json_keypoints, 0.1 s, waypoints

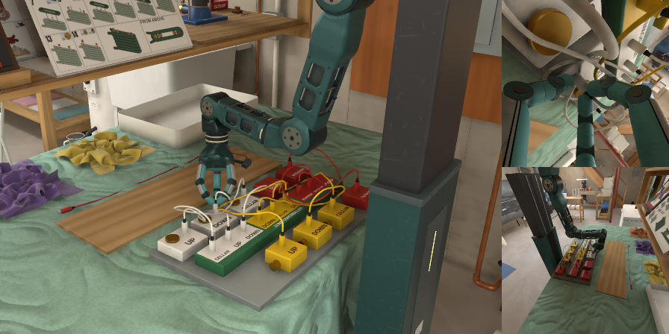R 351 80 868, -44 57 -69, -41 56 72, 13, tips 0 -24 152, 9 5 149, -9 5 149. Base. Camera -466 1075 1549, 53 -74 -42, -81 -59 2
{"arm": {"points": [403.4, 11.0, 951.1, 357.9, 70.5, 855.9, 344.4, 89.2, 879.8], "thumb": [0.0, -23.8, 152.4], "index": [9.2, 5.3, 149.0], "middle": [-9.0, 5.2, 149.1]}, "base": [0.0, 0.0, 0.000]}

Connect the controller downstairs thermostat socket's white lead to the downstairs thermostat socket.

{"arm": {"points": [399.9, 14.0, 942.1, 352.2, 76.1, 850.6, 344.1, 87.6, 864.9], "index": [-2.9, -0.5, 143.4], "middle": [2.4, -1.0, 143.3]}, "base": [-0.8, 0.0, 0.000]}
